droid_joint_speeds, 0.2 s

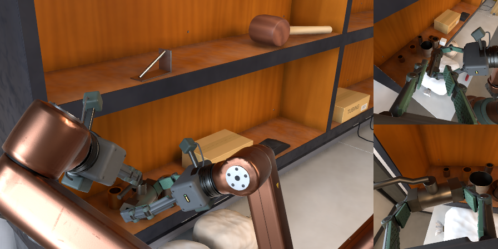R joints 40 -11 19 131 150 101 -12, 629 -282 157, 79 -34 -51, -37 -93 5, 100. L joints 96 12 -31 23 -78 92 -79, 648 -181 288, -15 -76 -63, -93 33 -17, 40. Torso joints 644. Camera 504 454 667, 3 -91 -40, -100 -4 1

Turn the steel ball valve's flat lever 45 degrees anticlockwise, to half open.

[0.01, 0.00, 0.02, 0.00, 0.04, 0.01, -0.01, 0.36, 0.37, -0.26, -0.04, -0.91, 0.03, 0.13, -0.50, 0.71, 0.000]
